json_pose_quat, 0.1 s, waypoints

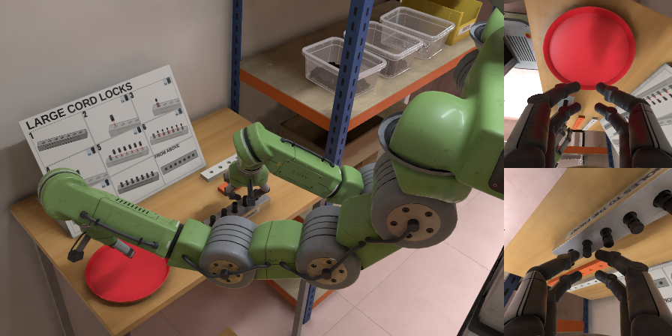R 520 -23 70, 29 -33 -90, 74 67 -1, 22, tips 18 -19 147, 18 18 146, -18 18 147, -18 -18 146. L 607 303 104, 3 -45 -89, 100 7 0, 21, tips 18 19 146, 18 -19 146, -18 -18 146, -18 19 147. Base. Camera -24 780 943, 42 -64 -64, -81 -58 4
{"right": {"position": [0.520, -0.023, 0.070], "rotation": [0.203, 0.395, 0.891, -0.093], "gripper": 0.022, "thumb": [0.018, -0.019, 0.147], "index": [0.018, 0.018, 0.146], "middle": [-0.018, 0.018, 0.147], "ring": [-0.018, -0.018, 0.146]}, "left": {"position": [0.607, 0.303, 0.104], "rotation": [0.171, 0.665, 0.710, -0.159], "gripper": 0.021, "thumb": [0.018, 0.019, 0.146], "index": [0.018, -0.019, 0.146], "middle": [-0.018, -0.018, 0.146], "ring": [-0.018, 0.019, 0.147]}, "base": [0.000, 0.000, 0.000]}

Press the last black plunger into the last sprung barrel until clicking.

{"right": {"position": [0.514, -0.018, 0.113], "index": [0.018, 0.019, 0.146], "middle": [-0.018, 0.019, 0.147], "ring": [-0.018, -0.019, 0.147]}, "left": {"position": [0.607, 0.302, 0.105], "rotation": [0.172, 0.659, 0.715, -0.157], "gripper": 0.022, "middle": [-0.018, -0.018, 0.147]}, "base": [-0.001, 0.000, 0.000]}
